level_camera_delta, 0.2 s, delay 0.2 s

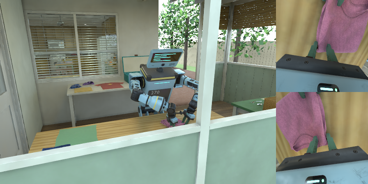R 294 727 1483, 14 94 32, 39 25 -89, 30. L 413 727 1537, -33 93 13, -40 -26 88, 30. Base. Camera 1547, 0 26 96, 100 2 0

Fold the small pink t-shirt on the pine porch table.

R498500506503500502485 L498499505501500501484 B500500500
